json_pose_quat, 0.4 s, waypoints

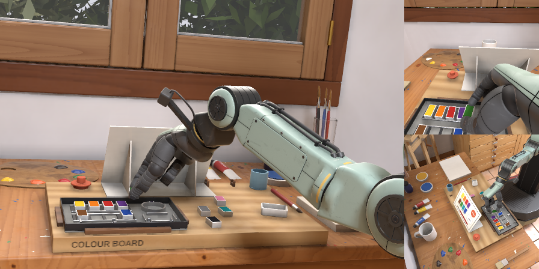R 676 73 80, 31 48 -82, 84 -54 0, 12, tips 19 35 148, 20 78 150, 9 54 76, -14 52 68. Base. Camera -205 642 397, 76 -62 -20, -61 -79 9
{"arm": {"position": [0.676, 0.073, 0.080], "rotation": [0.142, -0.839, -0.456, -0.261], "gripper": 0.012, "thumb": [0.019, 0.035, 0.148], "index": [0.020, 0.078, 0.150], "middle": [0.009, 0.054, 0.076], "ring": [-0.014, 0.052, 0.068]}, "base": [0.000, 0.000, 0.000]}

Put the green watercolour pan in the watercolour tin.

{"arm": {"position": [0.672, 0.141, 0.072], "rotation": [0.171, -0.791, -0.532, -0.249], "gripper": 0.000, "thumb": [0.021, 0.048, 0.145], "index": [0.022, 0.065, 0.146], "ring": [-0.014, 0.051, 0.068]}, "base": [0.000, -0.001, 0.000]}
